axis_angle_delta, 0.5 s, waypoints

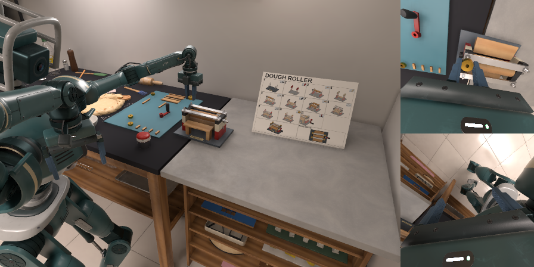R 199 -120 1133, 0 -1 -100, -84 -54 1, 110. L 490 490 1066, 0 0 -100, 87 -49 0, 25. Base. Camera 510 -673 1573, 2 85 -52, 100 -2 0

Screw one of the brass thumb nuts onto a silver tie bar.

right position: 0.0 0.0 0.0
left position: 0.1 0.0 -1.6; rotation: 0.94 -0.35 -0.06 0.8; gripper: 0.0
base: 0.0 0.0 0.0
